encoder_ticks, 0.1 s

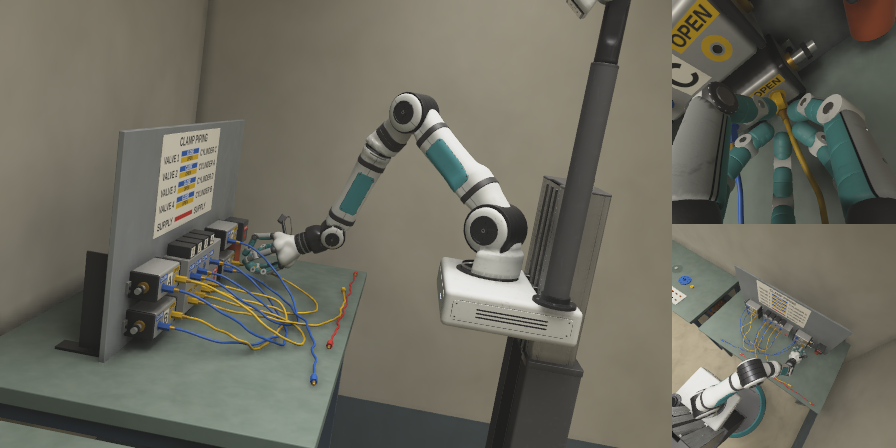R joints 32 43 113 -42 -43 -162, 679 -253 64, 88 -2 -47, -47 1 -88, 21, tips 0 -24 143, 18 -6 146, 11 11 145, -10 12 145, -17 -5 146. Torso joints 702. Base. Camera 285 1620 565, 9 -98 -19, -98 -12 15
2414,2541,3334,1566,1563,201,21,0,-24,143,18,-6,146,11,11,145,-10,12,145,-17,-5,146,702,0,0,2048

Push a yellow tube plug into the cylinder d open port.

2427,2484,3378,1539,1569,222,40,0,-28,145,25,-8,146,17,24,147,-17,24,147,-24,-8,147,702,0,0,2048
